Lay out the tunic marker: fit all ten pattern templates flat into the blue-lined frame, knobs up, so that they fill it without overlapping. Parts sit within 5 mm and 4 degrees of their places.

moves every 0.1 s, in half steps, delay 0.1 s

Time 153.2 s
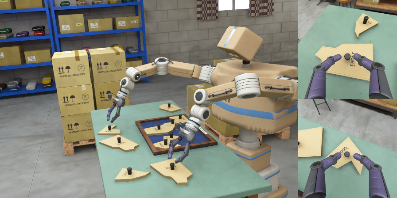C516 R431650684452582470446500584031t500476646i500524646e515581729 L514656555443573463446500584031t500524646i500477647e592579553

L501522496t500496500i500505500
L502508498t500496500i500505500
L502502500t500496500i500505500
Lt500496500i500505500
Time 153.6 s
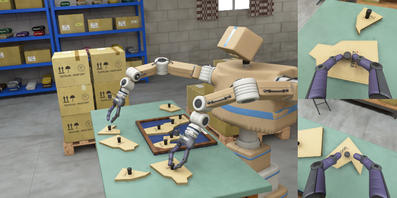C516 R431650684452582470446500584031t500476646i500524646e515581729 L513661554443573463446500584019t500519646i500483647e592582553

Lt500496500i500505500
L504496499t500496500i500501500
Lt500498499i500504498
Lt500495498i500509496
Lt500493497i500514494
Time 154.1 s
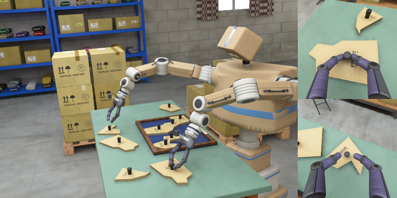C516 R431650684452582470446500584031t500476646i500524646e515581729 L513661554443573463446500584013t500516646i500486646e592582553

L504494501t500492497
L504488501
L504476501
L509462508500506500500
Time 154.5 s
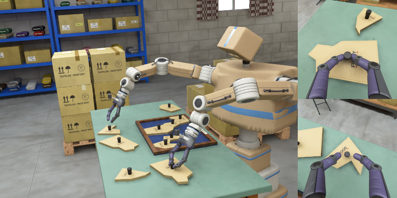C516 R431650684452582470446500584031t500476646i500524646e515581729 L513660554443573463446500584012t500515646i500487646e592581553

L513450517500514500500
L519446528500522500500
L524450542500530500500
L527464549500534500500
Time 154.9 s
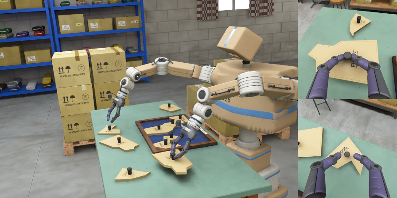C516 R431650684452582470446500584031t500476646i500524646e515581729 L517649561438573472460500592012t500515646i500487646e597572549

L526476550500536500500
R504496499 L526488550500536500500
L527494549502536500500
L526496550502538498500
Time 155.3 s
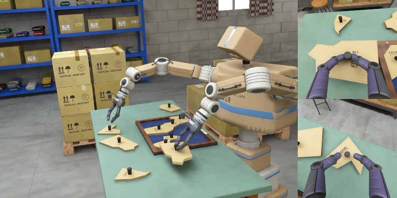C516 R431650684452582470446500584031t500476646i500524646e515581729 L522646572432573490485501599012t500515646i500487646e602569543

L526496550500538498500
L526498550500536500500
L525498548502536500500
L526498550502538500500
